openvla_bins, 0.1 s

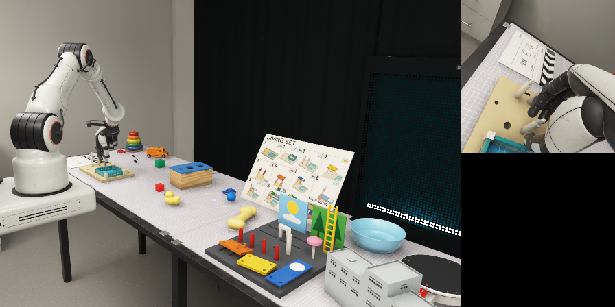R -636 23 1895, -2 97 26, -55 -23 81, 26, tips 21 43 177, 34 90 178, 8 91 178, -14 58 92, -31 57 82. Base. Camera 587, 3 -97 -25

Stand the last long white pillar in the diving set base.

128 128 128 128 128 128 49 128 128 128 128 128 128 128 128 128 128 128 128 128 128 128 128 128 128
